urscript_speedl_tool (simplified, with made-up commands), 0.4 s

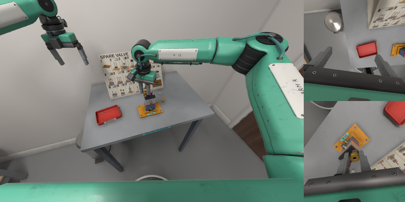R -37 359 415, 0 100 0, -95 0 30, 24. L -384 227 483, 0 100 0, 100 0 1, 110. Camera 529, 0 72 69, 100 0 0

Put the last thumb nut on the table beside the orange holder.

right: speedl(in_tool([0.025, 0.014, -0.048, 0.00, 0.00, 0.24]), a=5)
right: rq_move(214)
left: speedl(in_tool([0.000, 0.000, 0.000, 0.00, 0.00, 0.00]), a=5)
left: rq_move(0)
